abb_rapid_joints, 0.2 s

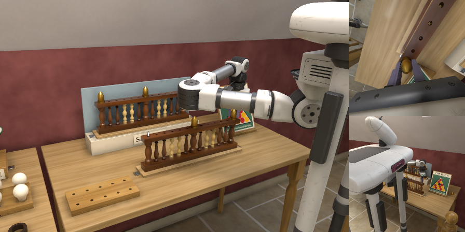R joints -39 89 82 122 86 98 156, 621 -150 177, 0 0 -100, 86 51 0, 26. Torso joints 629. Base. Camera -121 853 635, 70 -61 -36, -65 -76 3
MoveAbsJ [-38.9,89.3,81.5,121.8,86.3,97.6,156.1], vmax, fine, tool0;
g_MoveTo 26.2;
Set_torso [629.5];
Set_base [0.0,0.0,0.0];

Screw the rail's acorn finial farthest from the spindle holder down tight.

MoveAbsJ [-38.8,89.3,81.5,122.1,86.3,97.5,157.4], vmax, fine, tool0;
g_MoveTo 0.0;
